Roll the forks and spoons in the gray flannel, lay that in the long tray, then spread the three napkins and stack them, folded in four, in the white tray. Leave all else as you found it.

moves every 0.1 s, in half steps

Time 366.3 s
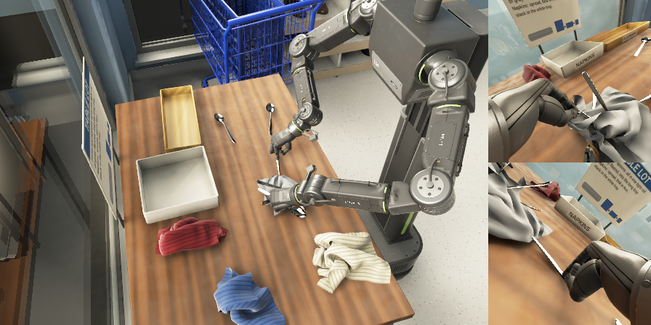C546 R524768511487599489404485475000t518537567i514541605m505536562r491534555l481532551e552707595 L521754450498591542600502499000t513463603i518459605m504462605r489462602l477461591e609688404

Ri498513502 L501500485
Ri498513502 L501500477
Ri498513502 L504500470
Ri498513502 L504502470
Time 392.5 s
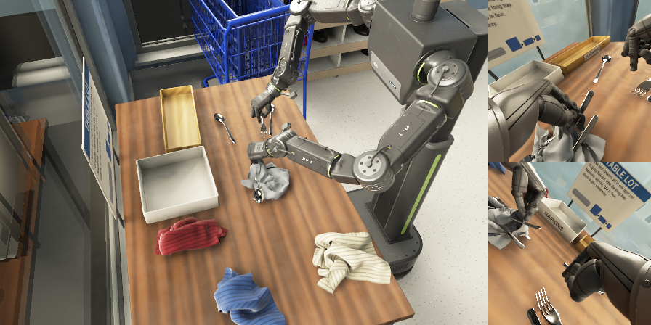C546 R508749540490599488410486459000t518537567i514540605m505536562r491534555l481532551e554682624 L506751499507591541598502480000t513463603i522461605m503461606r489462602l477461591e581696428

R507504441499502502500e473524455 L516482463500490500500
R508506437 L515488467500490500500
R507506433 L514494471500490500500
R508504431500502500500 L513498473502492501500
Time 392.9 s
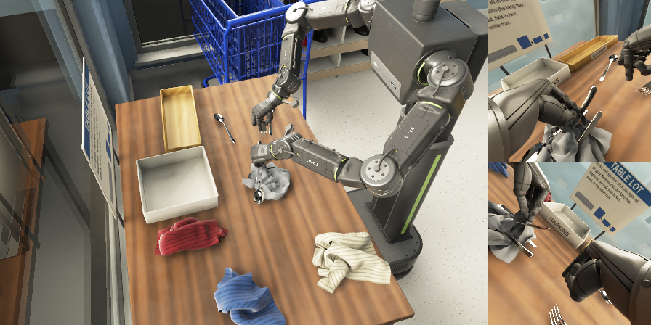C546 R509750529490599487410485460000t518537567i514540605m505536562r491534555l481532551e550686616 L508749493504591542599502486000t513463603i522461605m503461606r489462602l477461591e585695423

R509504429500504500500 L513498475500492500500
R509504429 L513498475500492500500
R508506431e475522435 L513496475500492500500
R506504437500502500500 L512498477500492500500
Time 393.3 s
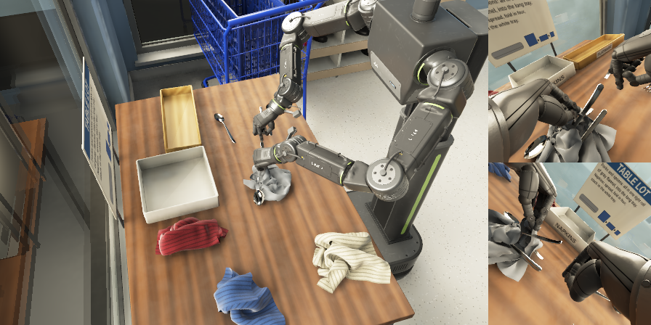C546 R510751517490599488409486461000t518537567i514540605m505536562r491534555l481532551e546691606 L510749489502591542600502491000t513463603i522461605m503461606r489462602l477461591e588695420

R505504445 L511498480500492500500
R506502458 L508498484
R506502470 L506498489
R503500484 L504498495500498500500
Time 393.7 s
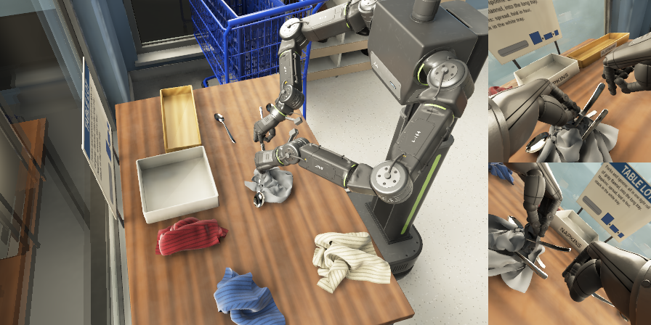C546 R510752510490599488409486462000t518537567i514540605m505536562r491534555l481532551e544693599 L511749486501591542600502494000t513463603i522461605m503461606r489462602l477461591e590695419

hold
hold
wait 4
R501498503
hold
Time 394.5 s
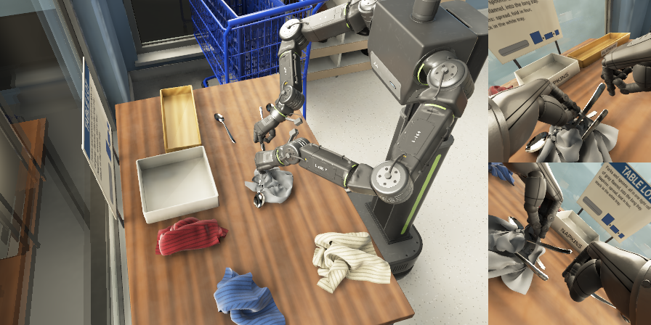C546 R510752510490599488409486462000t518537567i514540605m505536562r491534555l481532551e544693598 L511749486501591542600502494000t513463603i522461605m503461606r489462602l477461591e591695418

hold
hold
R503502499496502499500
R503506499491504497500
R506510496481504494500
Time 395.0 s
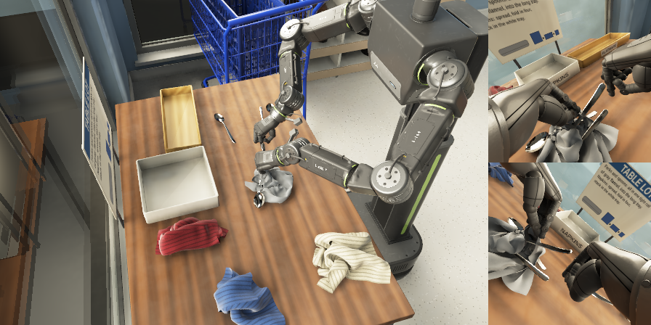C546 R510752510491598485408486463000t518537567i514540605m505536562r491534555l481532551e544694598 L511749486501591542600502494000t513463603i522461605m503461606r489462602l477461591e591695418

R506516494472506491500
R508520490468506489500
R508522488470506488500
R508522484477504493500
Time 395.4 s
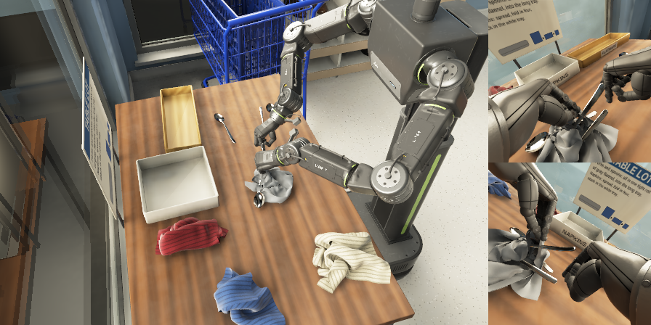C546 R511756507496595469406486469000t518537567i514540605m505536562r491534555l481532551e547697601 L511749486501591542600502494000t513463603i522461605m503461606r489462602l477461591e591695418

R508522482 L502498501
R509522480492502498500
R509522480
R507522485e498510480
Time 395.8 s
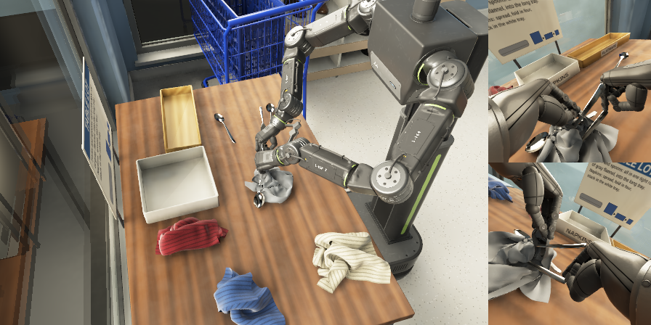C546 R512760504497594465405486470000t518537567i514540605m505536562r491534555l481532551e549701599 L511749486501591542600502494000t513463603i522461605m503461606r489462602l477461591e591695418

R503520491
R501520496
R501520498
R502522501
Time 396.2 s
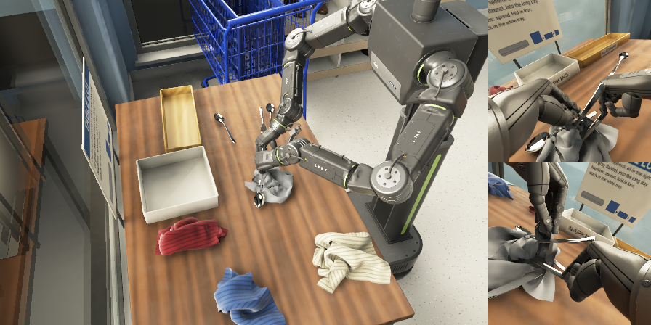C546 R512763503497594465405486470000t518537567i514540605m505536562r491534555l481532551e549702597 L511749486501591542600502494000t513463603i522461605m503461606r489462602l477461591e591695418

R504522501
R504522501
R502522501
R502520501
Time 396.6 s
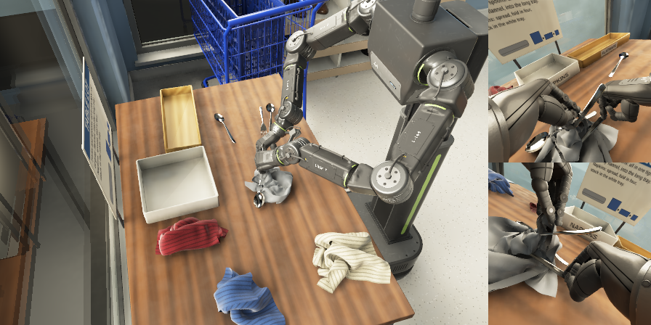C546 R512767503497594465406486470000t518537567i514540605m505536562r491534555l481532551e550704596 L511749486501591542600502494000t513463603i522461605m503461606r489462602l477461591e591695418

R502520501
R502516501
R502516501
R502516501502500501500
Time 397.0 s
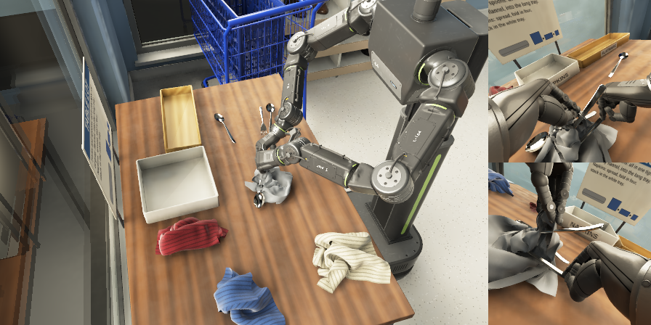C546 R512768503497593464406485470000t518537567i515539604m505536562r491534555l481532551e551705595 L511749486501591542600502494000t513463603i522461605m503461606r489462602l477461591e591695418

Ri500501500
R504516501i500502501
hold
hold
Ri499503501 L502500494
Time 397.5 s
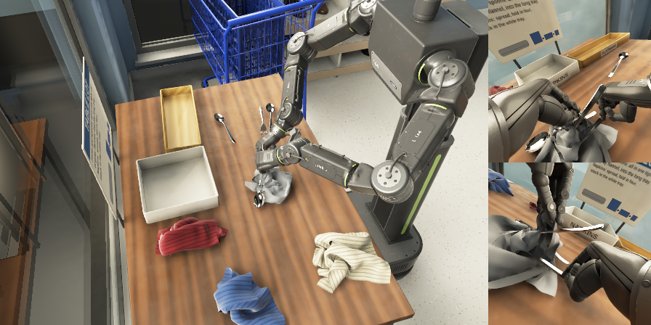C546 R512768503496593464406485470000t518537567i515538604m505536562r491534555l481532551e551705595 L511749486501591542600502494000t513463603i522461605m503461606r489462602l477461591e590695419

R504516501 L502500486
Ri499503501 L505500472
Ri499504501 L506502462
L508502456
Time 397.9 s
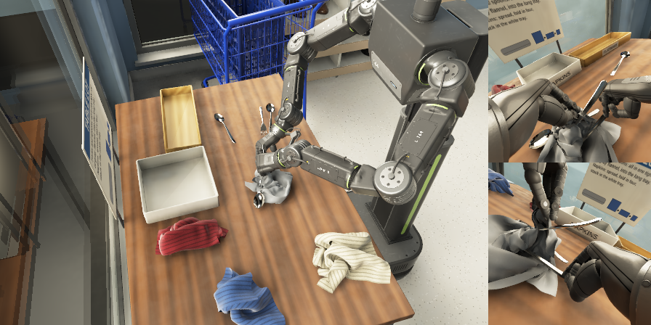C546 R512768503496593464406485470000t518537567i515539604m505536562r491534555l481532551e551705595 L512749483501591542600502494000t513463603i522461605m503461606r489462602l477461591e592694417

L507502454
Ri499503501 L507502452
L507502452
Ri499504501 L509502453e516478478
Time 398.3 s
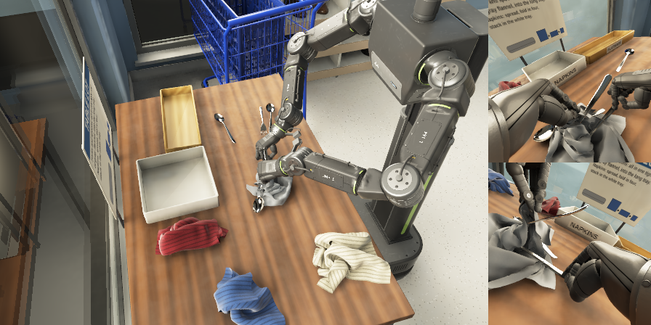C546 R512768503496593464406485470000t518537567i515539604m505536562r491534555l481532551e551705595 L513750475500591542600502494000t513463603i522461605m503461606r489462602l477461591e595692413

Ri499505501 L509502453
L509502453
L508502450
Ri499506502 L507502452
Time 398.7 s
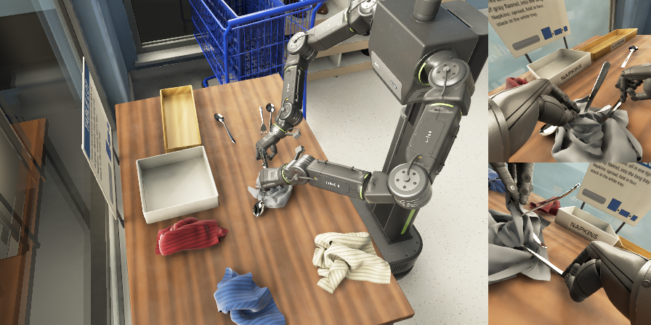C546 R512768503496593464406485470000t518537567i515539604m505536562r491534555l481532551e551705595 L514750468500591542600502494000t513463603i522461605m503461606r489462602l477461591e598689410

L508502450t503482491i494510495m501507495
L507502452t503478489i494512494m501509495
L508502450t504475486i494514493m501510494
Ri499506501 L506502462t503482492i495512495m501508496
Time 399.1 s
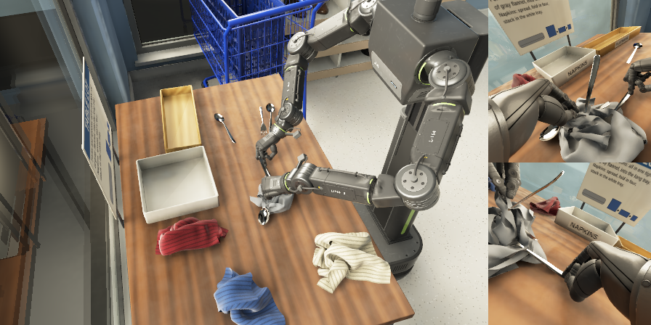C546 R512768503496593464406485470000t518537567i515539604m505536562r491534555l481532551e551705595 L515751459500591542600502494000t512462603i519460605m504461606r489462602l477461591e601687407

L505502472t503485493m500507496
L503500484
Lt505480490i499515493m501508495
Lt506477488i499517492m502509495
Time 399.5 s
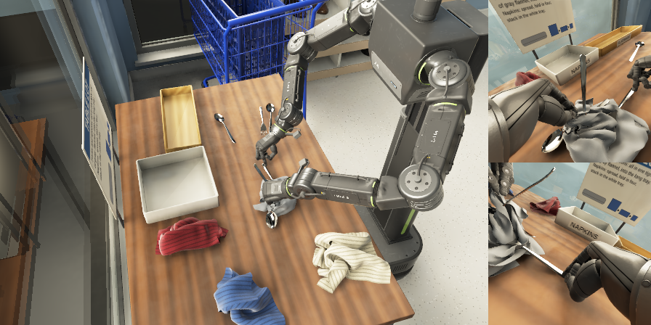C546 R512768503496593464406485470000t518537567i515539604m505536562r491534555l481532551e551705595 L516751456500591542600502494000t511463603i517459605m503461606r489462602l477461591e602686406

Lt506474485i498519491m502510494
Lt506471482i497520489m500511493
Lt507468479i496522488m501512492
hold
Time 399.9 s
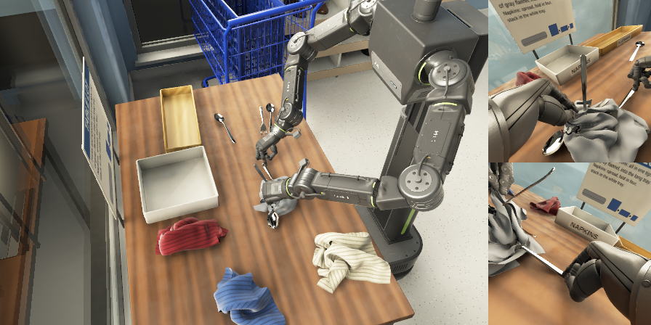C546 R512768503496593464406485470000t518537567i515539604m505536562r491534555l481532551e551705595 L516751455500591542600502494000t512462603i518459605m503461606r489462602l477461591e602686406

Lt506469479
Ri498507501
L501500496
L501502490
Ri498508501 L502502482
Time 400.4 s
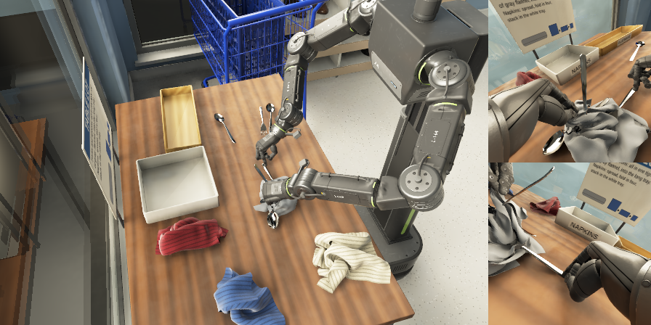C546 R512768503496593464406485470000t518537567i515539604m505536562r491534555l481532551e551705595 L516751455500591542600502494000t512462603i519459605m503461606r489462602l477461591e602686406

L502502475
Ri498509502 L504502470
Ri498509502 L502502467
Ri498510502 L502504467
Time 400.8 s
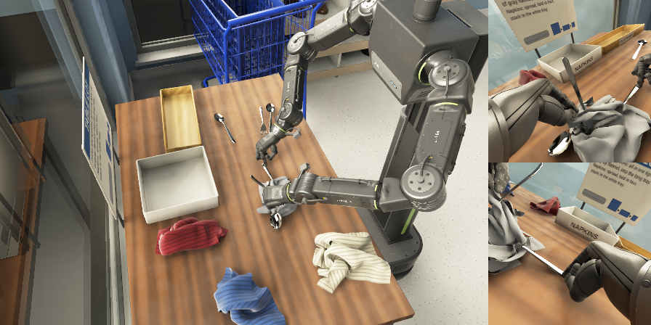C546 R512768503496593464406485470000t518537567i515539604m505536562r491534555l481532551e551705595 L516752451501591542600502494000t512462603i519459605m503461606r489462602l477461591e604685405

Ri498510502 L502504467
Ri498511502 L502504467
L502502467
Ri498512502 L502502467t506471482i496521489
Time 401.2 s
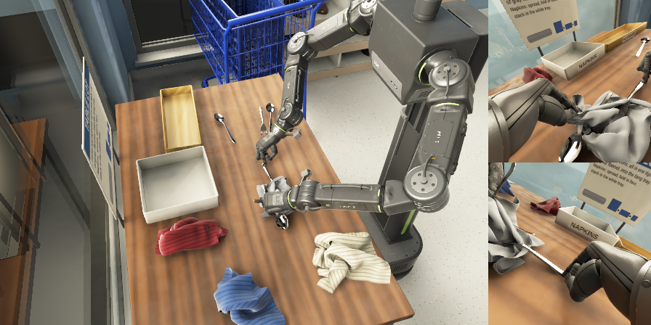C546 R512768503496593464406485470000t518537567i514540605m505536562r491534555l481532551e551705595 L517753445501591542600502494000t512462603i519459605m503461606r489462602l477461591e605685404

L502502467t506471481i496521488e506496496
L502504467t506469479i496522487e506496496
Ri497511502 L502502467
L503502472
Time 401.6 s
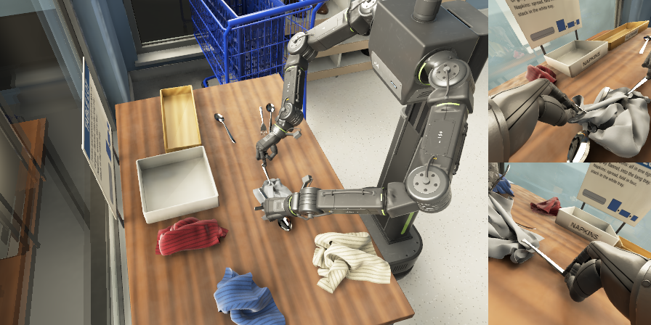C546 R512768502496593464406485470000t518537567i514542605m505536562r491534555l481532551e551706595 L517753441501591542600502494000t512461603i518459605m503460606r489462602l477461591e606685404

L501502477
Lt506471482i496521488m502512493
L500500494t504477487i497518491m502510494
Lt505474484i496520489m502511493
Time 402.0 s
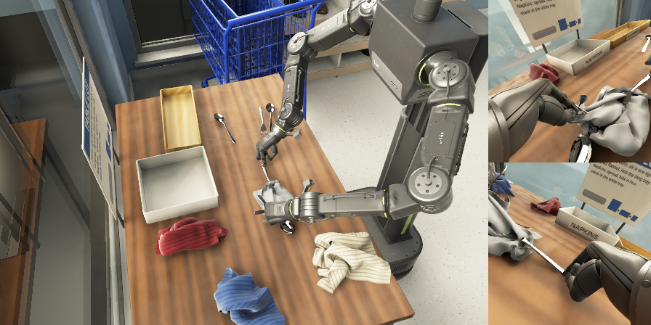C546 R512768502496593464406485470000t518537567i514542605m505536562r491534555l481532551e551706595 L517754438501591542600502494000t512461603i519459605m503460606r489462602l477461591e607685404

Lt506471481i496522488m502512493
Lt506469479i496523487m503512492
hold
hold
L499498496
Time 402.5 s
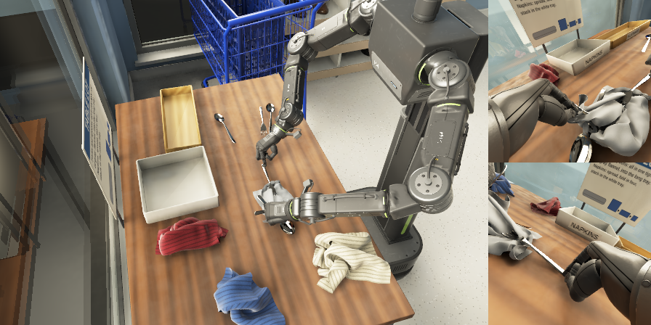C546 R512768502496593464406485470000t518537567i514542605m505536562r491534555l481532551e551706595 L518754438501591542600502494000t512461603i518459605m502461606r489462602l477461591e607685404

Ri498511501 L499498489
L502498482
L502498473
L504498468
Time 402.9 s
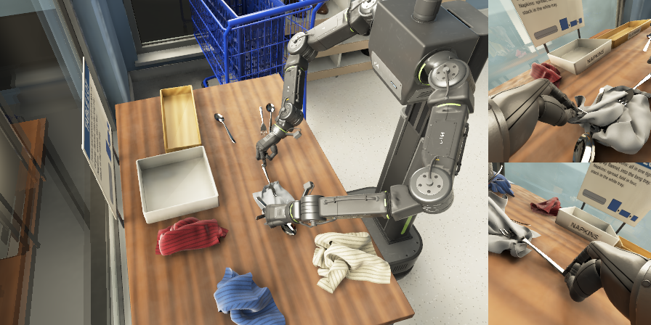C546 R512768502496593464406485470000t518537567i514543605m505536562r491534555l481532551e551706595 L518754435501591542600502494000t512461603i518459605m502461606r489462602l477461591e607685403

L502498467
L502498467
L502500467
L503498465
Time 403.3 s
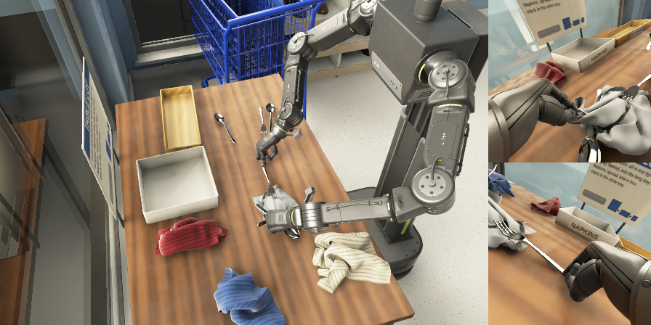C546 R512768502496593464406484470000t518537567i514543605m505536562r491534555l481532551e551706595 L518753429500591542600502494000t512461603i518459605m502461606r489462602l477461591e609686403

L502500467t506472482i496521488m502511493
L502498469t506471481i496522488m502512493
Ri498510501 L502498469t506470479i496523487
L502498473m501513492
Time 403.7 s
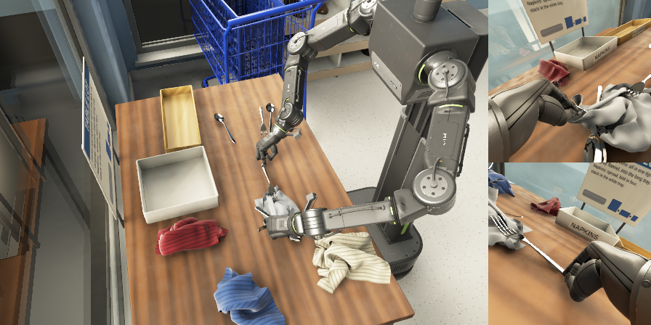C546 R512768502496593464406484470000t518537567i514543605m505536562r491534555l481532551e551706595 L519754424501591542600502494000t512461603i519459605m504460606r489462602l477461591e609687403

L501498477m501513492
L501500490t505472483i496521489m501512493
Lt504479489i497517492m501510495
Ri498509501 L499500502t503487494i498512494m501507496
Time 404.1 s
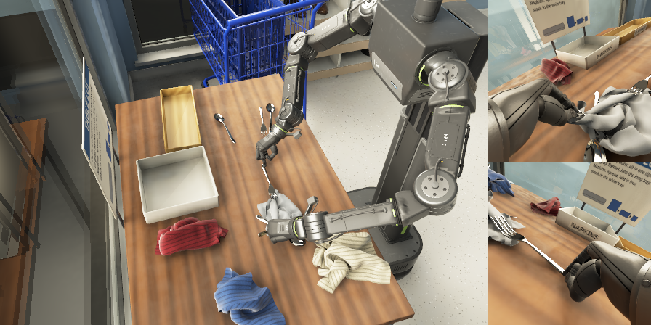C546 R512768502496593464406484470000t518537567i514543605m505536562r491534555l481532551e551706595 L519753422501591542600502494000t512462603i518459605m503461606r489462602l477461591e610687403

Li498512495
Ri498509501
Ri498509501
Ri498509501
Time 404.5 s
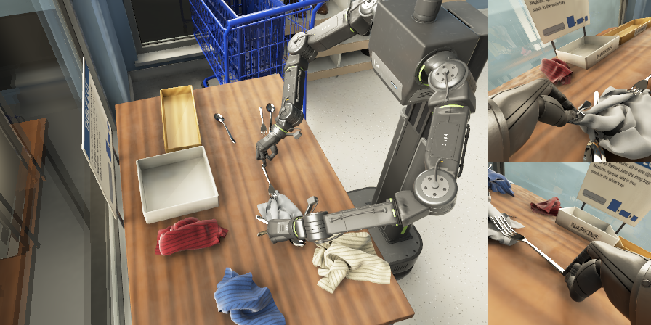C546 R512768502496593464406484470000t518537567i514543605m505536562r491534555l481532551e551706595 L519754422501591542600502494000t511462603i515458605m504460607r489462602l477461591e610687403

Ri498509501
Ri498509501 L497500503
Ri498509501
Ri498509501 L497500503
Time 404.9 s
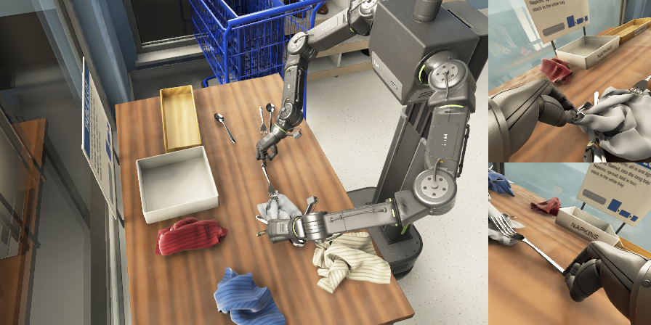C546 R512768502496593464406484470000t518537567i514543605m505536562r491534555l481532551e551706595 L519754422501591542600502494000t511463603i515458605m504460607r489462602l477461591e609687403

Ri498509501
Ri498509501
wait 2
R499516508i498508501 L500500500
R499516510 L499500497
R498516514i498508501 L500500494
